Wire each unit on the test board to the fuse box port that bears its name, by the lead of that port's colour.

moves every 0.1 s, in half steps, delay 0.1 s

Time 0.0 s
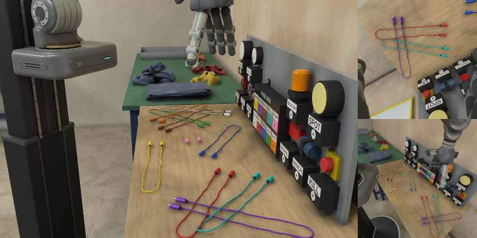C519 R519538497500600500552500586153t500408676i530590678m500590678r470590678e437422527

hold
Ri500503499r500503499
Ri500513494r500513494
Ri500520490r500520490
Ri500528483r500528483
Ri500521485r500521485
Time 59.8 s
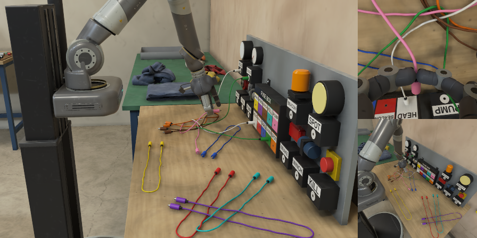C519 R538626635531595508502491600000t500486658i530595676m500508659r470595676e488480579

R566540557503466499500e560564499
R566536546503472499500
R565530533503482499500
R554522520503492499500
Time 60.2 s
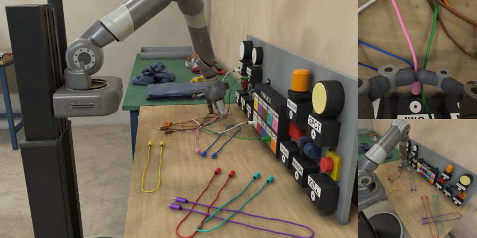C519 R552634646528595515482490598000t500486658i530595676m500508659r470595676e500494579

R543514510
R529508502t500509495i500499501m500487492
R513504500t500506497m500491496r500499500
Rt500505498m500493497
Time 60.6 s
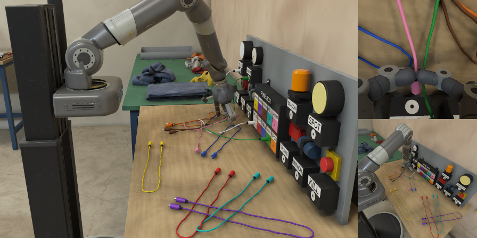C519 R559636648528595516481490598000t500486658i530594676m500509660r470594676e503499578

hold
hold
R509498499m500492496r500501500
R517498500
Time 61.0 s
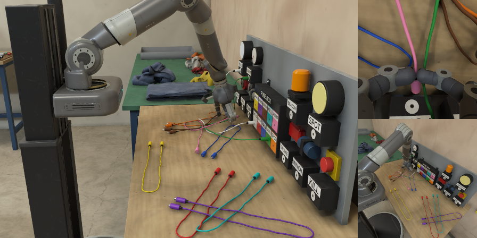C519 R559636648529595516481490598000t500485658i530594677m500509660r470594676e503499578

R526498499
R530498501
R530496501
R525498501
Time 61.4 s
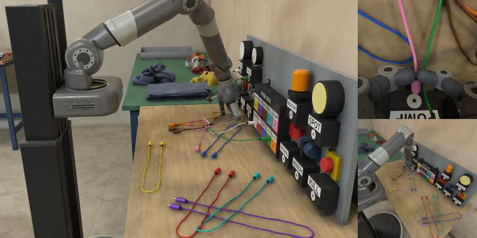C519 R565635648528595516481490598000t500485658i530594677m500509660r470595676e505502577

R523498502
R518498503
R517492506
R517488511
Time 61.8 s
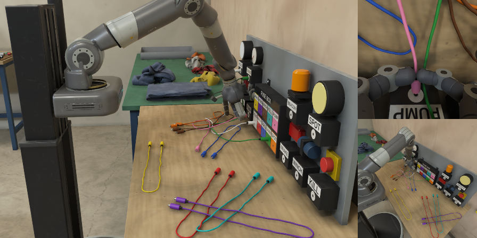C519 R569635648528595515481490598000t500485659i530594677m500509660r470595676e506505576

R519490512t500507496i500501500m500491495
R522492510m500489494
R527492508t500509495m500487493
R528496506t500510494m500486492
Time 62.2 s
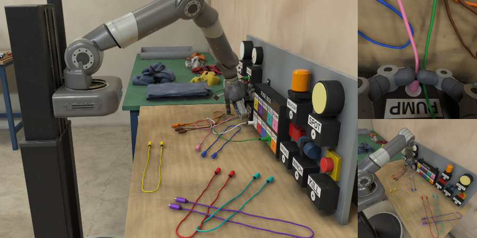C519 R571634650528595515482490598001t500485659i530595677m500509660r470595676e507506577

R530496505t500511494m500485491
R528494504t500511493m500484490
R520494503m500484491
R511496504501496498500
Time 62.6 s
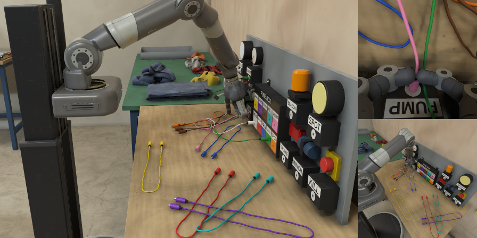C519 R571634650528595515482490598000t500485658i530595677m500509659r470595676e507506577

R503496503
R495496502
hold
R497498501
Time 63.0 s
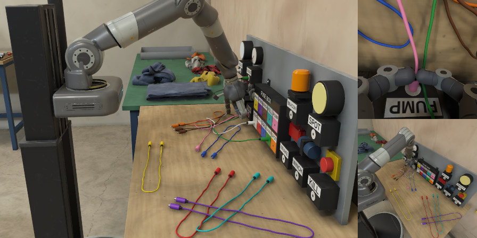C519 R570633650529595516481490598000t500485659i530595677m500508659r470595676e506505577

hold
R497498503
hold
Rt500508495i500507496m500491494r500508496
